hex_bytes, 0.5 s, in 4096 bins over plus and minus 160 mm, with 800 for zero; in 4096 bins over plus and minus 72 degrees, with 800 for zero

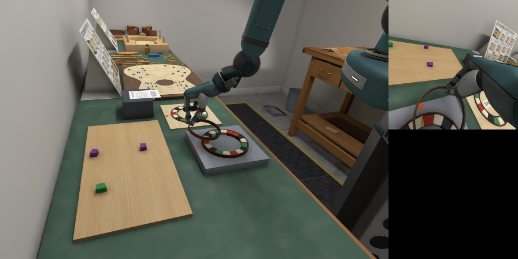R 6 345 634, -21 94 -26, -91 -8 41, 0, tips 15 37 125, 17 49 125, 6 45 63. Base. Camera 429, 3 51 86, 100 -6 0

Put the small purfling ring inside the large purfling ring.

7225127E77EE8077DCFFF800800800800800800800800800800800800
